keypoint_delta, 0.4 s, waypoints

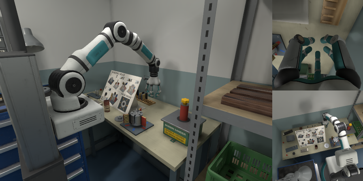R 129 409 1073, 0 100 0, 99 0 -13, 38, tips 0 -27 147, 26 -9 147, 16 22 147, -15 22 146, -25 -8 147. Base. Camera 526, -1 33 95, 100 2 0

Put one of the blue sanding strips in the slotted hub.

R424515628511500525491499475i500500500m500500500r500500500l500500500 B500500500
